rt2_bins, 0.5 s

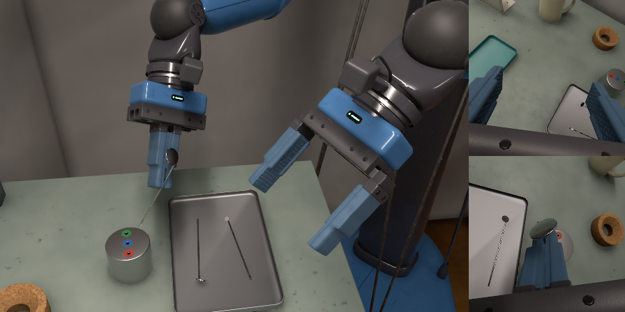R 597 -115 994, 61 37 -71, 78 -42 46, 1. L 607 96 1079, 72 -26 -64, -34 -94 0, 94. Camera 940 287 1453, -61 -49 -63, -63 78 0

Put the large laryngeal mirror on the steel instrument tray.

0 112 141 121 83 109 187 254 128 128 128 128 128 128 0
